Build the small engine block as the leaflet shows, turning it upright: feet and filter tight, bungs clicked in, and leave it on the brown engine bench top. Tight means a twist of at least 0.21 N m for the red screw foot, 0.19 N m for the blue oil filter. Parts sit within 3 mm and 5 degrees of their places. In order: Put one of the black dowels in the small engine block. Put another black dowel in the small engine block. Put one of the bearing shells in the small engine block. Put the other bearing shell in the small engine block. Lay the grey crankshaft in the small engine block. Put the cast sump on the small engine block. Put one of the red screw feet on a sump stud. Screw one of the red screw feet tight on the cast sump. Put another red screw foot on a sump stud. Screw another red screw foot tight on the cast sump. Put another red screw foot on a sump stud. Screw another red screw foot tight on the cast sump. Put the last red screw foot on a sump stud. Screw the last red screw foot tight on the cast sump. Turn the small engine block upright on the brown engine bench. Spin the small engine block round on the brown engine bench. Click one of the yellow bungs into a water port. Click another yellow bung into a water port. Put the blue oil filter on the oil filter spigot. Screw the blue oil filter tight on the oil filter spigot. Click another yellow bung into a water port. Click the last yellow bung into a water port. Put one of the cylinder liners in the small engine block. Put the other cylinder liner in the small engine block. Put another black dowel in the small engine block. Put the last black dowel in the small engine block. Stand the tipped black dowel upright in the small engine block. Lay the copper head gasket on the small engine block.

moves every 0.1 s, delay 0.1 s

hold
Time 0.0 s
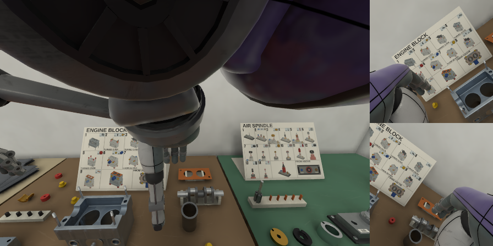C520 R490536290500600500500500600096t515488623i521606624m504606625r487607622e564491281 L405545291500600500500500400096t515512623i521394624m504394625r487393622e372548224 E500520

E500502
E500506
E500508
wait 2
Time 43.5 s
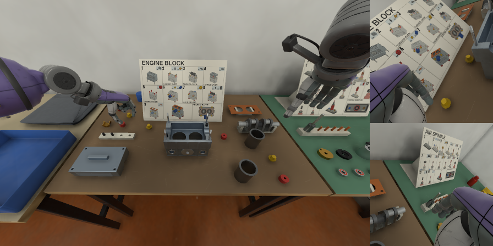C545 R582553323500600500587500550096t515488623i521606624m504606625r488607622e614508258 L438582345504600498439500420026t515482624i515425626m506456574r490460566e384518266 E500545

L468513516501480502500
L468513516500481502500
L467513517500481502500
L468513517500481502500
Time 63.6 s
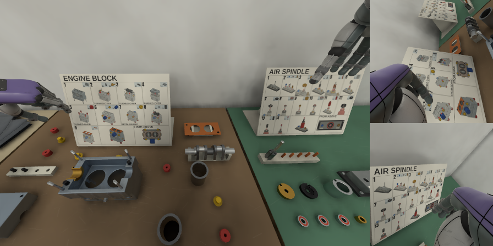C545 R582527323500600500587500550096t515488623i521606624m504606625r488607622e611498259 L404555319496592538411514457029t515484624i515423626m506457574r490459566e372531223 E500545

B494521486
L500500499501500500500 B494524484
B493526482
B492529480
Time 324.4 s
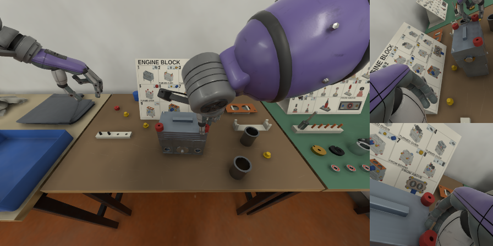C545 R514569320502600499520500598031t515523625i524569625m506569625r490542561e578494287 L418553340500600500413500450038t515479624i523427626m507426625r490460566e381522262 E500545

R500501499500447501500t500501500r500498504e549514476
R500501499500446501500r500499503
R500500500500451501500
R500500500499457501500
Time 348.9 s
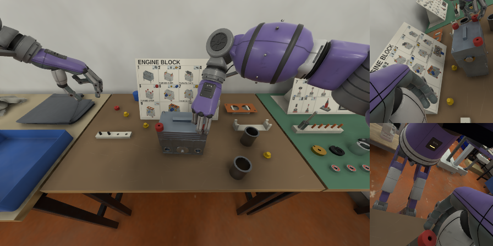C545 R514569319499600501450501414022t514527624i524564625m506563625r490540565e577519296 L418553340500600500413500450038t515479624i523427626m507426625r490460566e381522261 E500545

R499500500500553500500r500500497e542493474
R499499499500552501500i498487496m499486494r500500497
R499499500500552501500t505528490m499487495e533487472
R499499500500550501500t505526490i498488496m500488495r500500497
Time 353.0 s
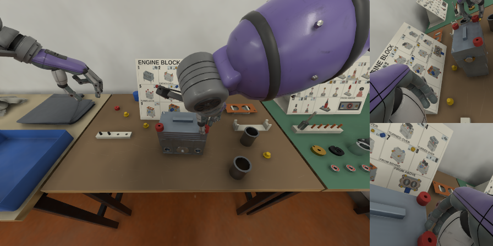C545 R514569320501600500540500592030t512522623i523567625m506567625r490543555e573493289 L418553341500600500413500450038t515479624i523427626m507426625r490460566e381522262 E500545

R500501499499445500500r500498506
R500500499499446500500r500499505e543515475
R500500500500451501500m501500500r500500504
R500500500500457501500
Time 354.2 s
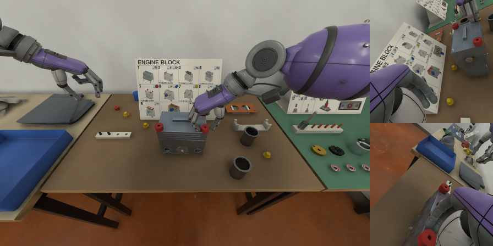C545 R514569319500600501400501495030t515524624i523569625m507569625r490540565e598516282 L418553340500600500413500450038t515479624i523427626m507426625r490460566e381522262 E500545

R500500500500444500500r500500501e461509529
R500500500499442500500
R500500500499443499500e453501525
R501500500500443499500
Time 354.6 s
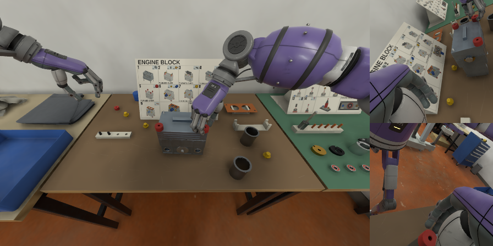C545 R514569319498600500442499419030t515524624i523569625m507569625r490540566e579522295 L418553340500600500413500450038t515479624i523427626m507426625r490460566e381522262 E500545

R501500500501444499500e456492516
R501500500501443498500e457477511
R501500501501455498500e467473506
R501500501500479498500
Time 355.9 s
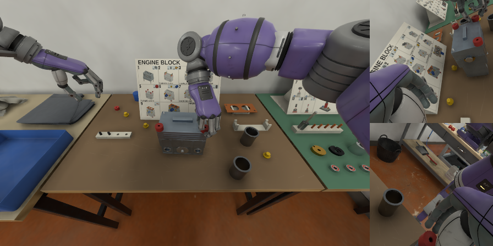C545 R515569319499600500528500404029t515525624i523569625m507568625r490540566e562514300 L418553341500600500413500450038t515479624i523427626m507426625r490460566e381522262 E500545

R499500501500517500500t500505500i500491501m500496500e508499499
R499500500500527500500t500499499i500497500m500495500
R499500499500538500500t500498500i500502500m500498500e526500494
R499501499500546501500t502515496i499494498m499494498r500500498
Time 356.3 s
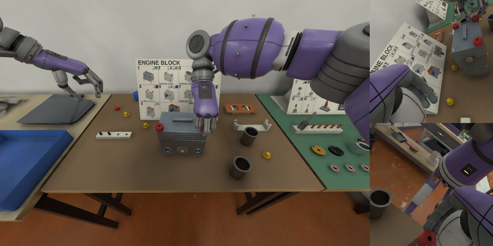C545 R514569319499600500499500400023t515526624i524563626m507565626r490540566e565515299 L418553341500600500413500450038t515479624i523427626m507426625r490460566e381522262 E500545

R499500500500551501500t503530490i498487496m499490495r500500497e540497485 Le499500500
R500500500500551500500t505539483i497481493m499484492
R499500499500551500500t506537484i497481493r500500497e540494478
R499499499500551501500r500500497
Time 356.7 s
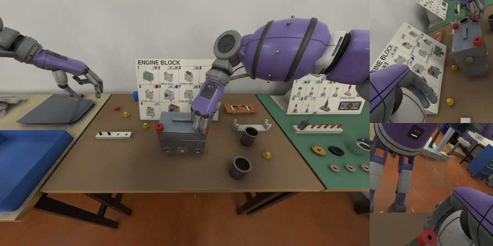C545 R514570319500600501432501427018t513530624i523563625m506562624r490540564e580514293 L418553341500600500413500450038t515479624i523427626m507426625r490460566e381522261 E500545

R499499500500552501500t507535485m499486494e535487473
R499500500500550501500t506533486i498483493m499487494r500500497
R498500500501549501500t506531488i498484494m500489495e521475474
R498499500501547501500t505528489i498485495m500491496r500501497
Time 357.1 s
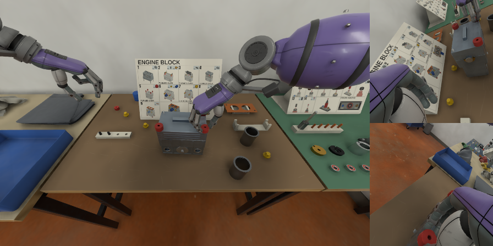C545 R514569320500600501400501494018t513529624i523562625m505561624r490541560e595509283 L418553340500600500413500450038t515479624i523427626m507426625r490460566e381522262 E500545

R498499500500540501500t506527490i498486495m500492496r500501497e498462483
R498499500500533500500t506526491i499487496m500492497
R499499501500530500500i499488496m500493497r500501498e484464491
R499500501500529500500t506525491e488478495
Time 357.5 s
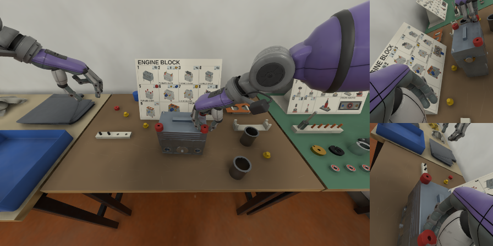C545 R514569320500600501414500552018t513529624i524562625m506561624r490542557e594490274 L418553340500600500413500450038t515479624i523427626m507426625r490460566e381522262 E500545

R498500500500530499500t506524492r500501499e496495501
R498500501500531499500i498489496m500493497e501511508
R498500502501533500500t508523492e501519513
R499500502501540499500e495524520
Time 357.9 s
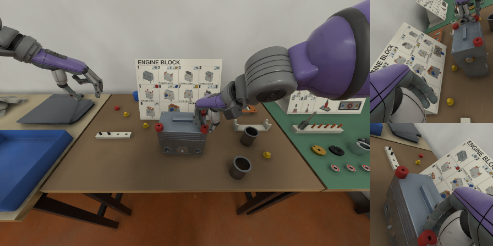C545 R514569320501600499441501581018t512529624i524562625m506562624r490543556e593491275 L418553341500600500413500450038t515479624i523427626m507426625r490460566e380522262 E500545

R499500502501545499500e485524526
R498499502501532499500t508525492i497488496m499492497
R498499502501514499500t509526491
hold
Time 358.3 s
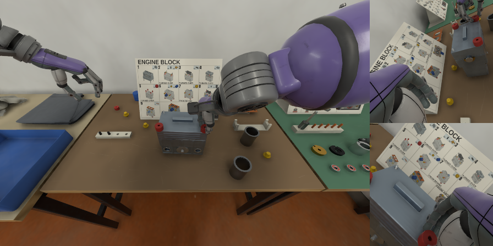C545 R514569320501600499487501599018t510528624i524561625m506562625r490543556e589498283 L418552340500600500413500450038t515479624i523427626m507426625r490460566e381522262 E500545

R499499502501500500500t512527491
hold
hold
hold
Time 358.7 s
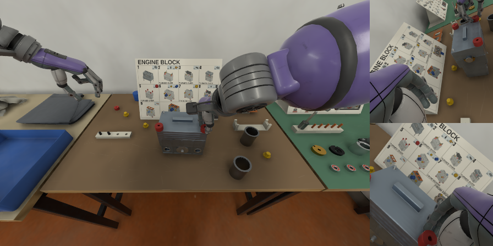C545 R514569320500600500487500599018t511529624i523561625m506562625r490543556e589498283 L418552340500600500413500450038t515479624i523427626m507426625r490460566e381522262 E500545

R500499502500520499500t512526491
R500499502500536499500
R499499502501528499500
hold
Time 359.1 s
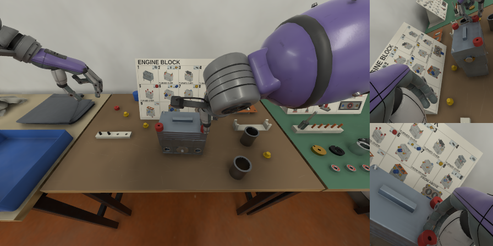C545 R514569320500600499517501598018t511529624i524561625m506562625r490543556e583497287 L418552340500600500413500450038t515479624i523427626m507426625r490460566e381522262 E500545

R500499502t514525492
R500499502500501499500
Rt515524492m500492497
hold
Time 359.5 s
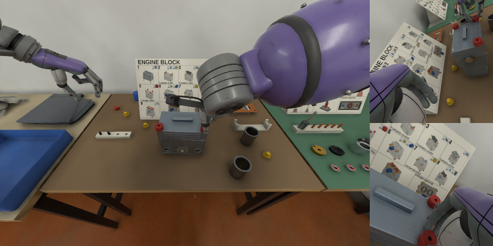C545 R514569320501600500521500598018t510529624i524561625m506562625r490543556e580497288 L418552340500600500413500450038t515479624i523427626m507426625r490460566e381522262 E500545

R500499502500505499500
R500500502500522499500
R501499502500535499500t515524492i498489496m499493497e468497513
R500499502501526499500
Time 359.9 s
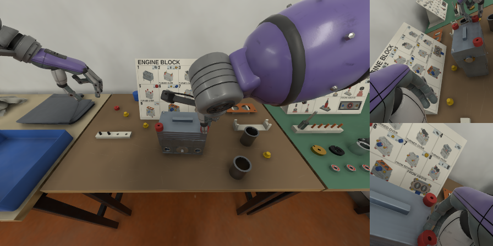C545 R514569320500600499540501592018t511529624i524561625m506562625r490543556e577497290 L418552340500600500413500450038t515479624i523427626m507426625r490460566e381522262 E500545

R500499502501510499500t515523492
hold
hold
Rt517524492i497489496
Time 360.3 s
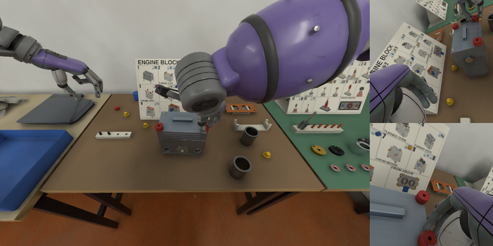C545 R514569320500600500553500585018t509529624i524561625m505563625r490543556e571496292 L418553340500600500413500450038t515479624i523427626m507426625r490460566e381522262 E500545

Rt511516496i498493497m500495498
Rt503504500i499498500m500499500
R501498502t500499500i500501500m500501500
Rt501499500i500502500m500502500
R500498501t501499500i500502500m500502500
R500498501500501500500t502499500i500503500m500503500
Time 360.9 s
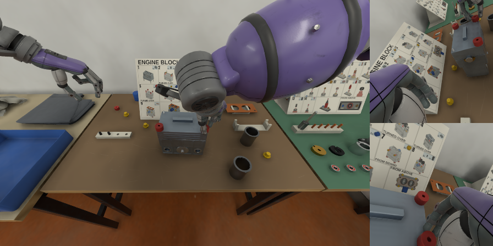C545 R515569320501600500553500585022t508526624i524562625m505564625r490543556e571496292 L418553340500600500413500450038t515479624i523427626m507426625r490460566e381522262 E500545

R500497501t503495500i500508500m500507500r500499502
R500497500t506493500i500510500m500508500r500499505
R500494500t507494499r500499505
R500488500t504498500m501503500r500499506
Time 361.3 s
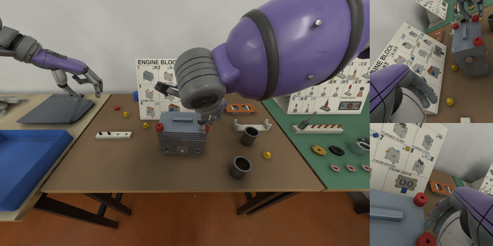C545 R515568320501600500554500584036t512520624i524571625m506571625r490542559e572495291 L418553340500600500413500450038t515479624i523427626m507426625r490460566e381522262 E500545

R500483500r500499505
R500485500r500499505
R500491500t500501500
R500496500t500501500
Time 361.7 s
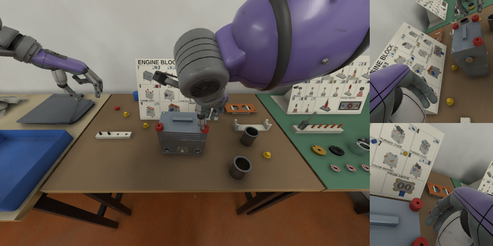C545 R514562320501600500554500584039t515519624i524573625m506573625r490540565e572493290 L418553340500600500413500450038t515479624i523427626m507426625r490460566e381522262 E500545

hold
hold
R506500501e504498497
R513499504e512498494
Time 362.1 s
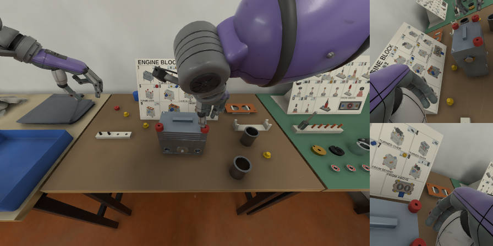C545 R515561320501600500554500584038t515520624i524573625m506573625r490540566e572493290 L418553340500600500413500450038t515479624i523427626m507426625r490460566e381522262 E500545

R525496507e524501489
R536495510e534503484
R544494513e538506480
R547494514e539508477
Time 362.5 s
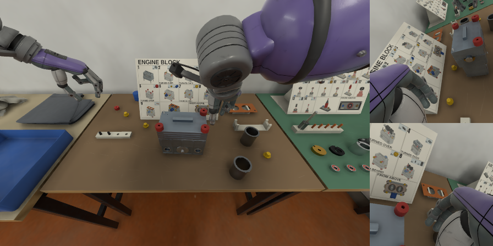C545 R524560323501600500554500584038t515520624i524573625m506573625r490540566e582493285 L418553340500600500413500450038t515479624i523427626m507426625r490460566e381522262 E500545

R547494513e540516477
R547493513e538521477
R549494514e534519475
R549494514500500500500e529515474
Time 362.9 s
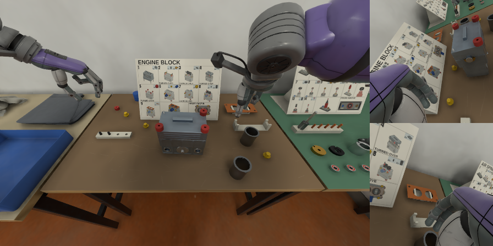C545 R544557329501600500554500584038t515520624i524573625m506573625r490540566e599499275 L418553341500600500413500450038t515479624i523427626m507426625r490460566e381522262 E500545

R546493514e525518477
R547493514
R545495513
R540495512
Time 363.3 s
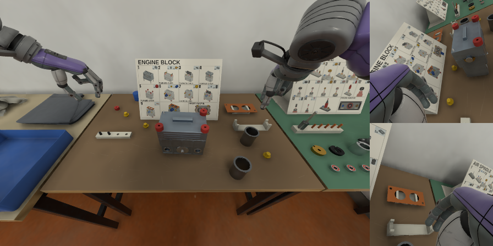C545 R567554335500600499554501584038t515520624i524573625m506573625r490540566e611508263 L418553340500600500413500450038t515479624i523427626m507426625r490460566e381522262 E500545

R530496509501500500500
R518497505
R509499502
hold
